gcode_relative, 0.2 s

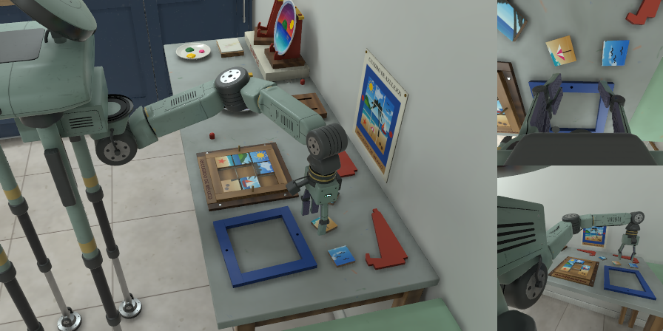R 703 -333 83, -1 1 -100, 8 -100 -1, 63. Base. Camera 361 -1109 959, 16 75 -64, 98 -22 0

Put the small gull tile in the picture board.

G91 G1 X26.8 Y-37.3 Z-9.8 A-0.3 B0.5 C0.7 S63.1
